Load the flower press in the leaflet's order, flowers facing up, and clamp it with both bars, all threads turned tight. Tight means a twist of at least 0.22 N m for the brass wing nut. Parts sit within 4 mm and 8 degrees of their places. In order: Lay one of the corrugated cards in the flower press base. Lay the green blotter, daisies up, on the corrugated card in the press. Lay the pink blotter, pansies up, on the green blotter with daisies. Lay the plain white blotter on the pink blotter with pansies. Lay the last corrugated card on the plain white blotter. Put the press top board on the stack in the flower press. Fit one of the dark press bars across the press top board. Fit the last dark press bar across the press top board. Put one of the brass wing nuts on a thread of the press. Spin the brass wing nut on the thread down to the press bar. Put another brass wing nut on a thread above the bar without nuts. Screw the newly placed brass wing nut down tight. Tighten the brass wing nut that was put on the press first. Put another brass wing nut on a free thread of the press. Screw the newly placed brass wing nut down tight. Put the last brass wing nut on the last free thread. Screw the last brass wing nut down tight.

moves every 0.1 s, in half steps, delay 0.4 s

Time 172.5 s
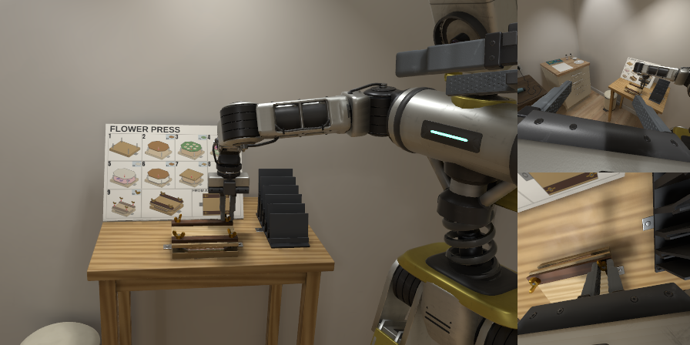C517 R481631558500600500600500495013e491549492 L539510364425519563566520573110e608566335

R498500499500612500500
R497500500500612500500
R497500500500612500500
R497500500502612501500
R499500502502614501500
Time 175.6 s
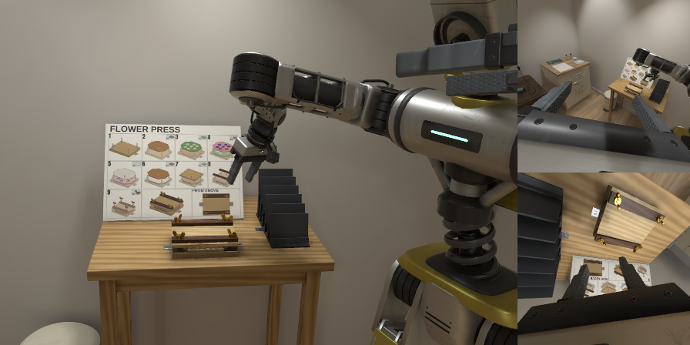C517 R488601553466591524428491431054e496524473 L539510364425519563566520573110e608566335

hold
hold
hold
hold
hold
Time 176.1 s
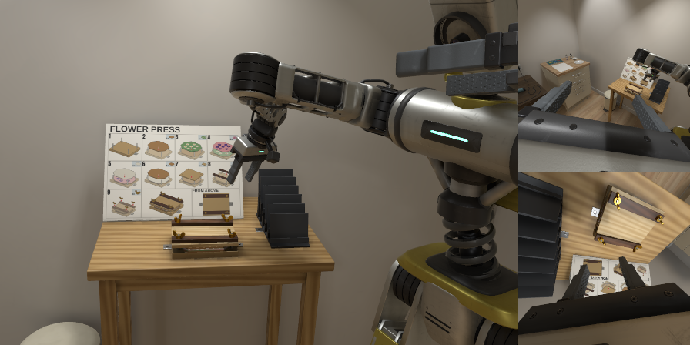C517 R488601553466591524428491431054e496524473 L539510364425519563566520573110e608566335

hold
hold
hold
hold
hold
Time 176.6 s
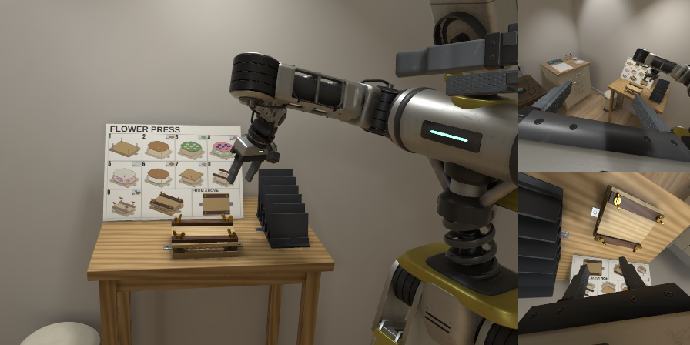C517 R488601553466591524428491431054e496524473 L539510364425519563566520573110e608566335

done
